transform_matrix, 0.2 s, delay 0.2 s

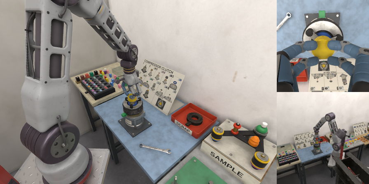R 655 -203 224, 0 0 -100, 76 65 0, 18, tips 19 -17 131, 18 17 131, -18 17 130, -18 -16 131. Base. Camera -16 -313 709, 82 9 -56, 7 -100 -6
matrix: -0.655 0.756 0.004 0.655 0.756 0.655 0.003 -0.203 -0.001 0.005 -1.000 0.224; gripper: 0.018; thumb: 0.019 -0.017 0.131; index: 0.018 0.017 0.131; middle: -0.018 0.017 0.130; ring: -0.018 -0.016 0.131
base: 0.000 0.000 0.000

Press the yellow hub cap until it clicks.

matrix: -0.655 0.756 0.004 0.655 0.756 0.655 0.003 -0.203 0.000 0.005 -1.000 0.213; gripper: 0.008; thumb: 0.018 -0.016 0.130; index: 0.018 0.013 0.130; middle: -0.018 0.013 0.130; ring: -0.018 -0.013 0.130
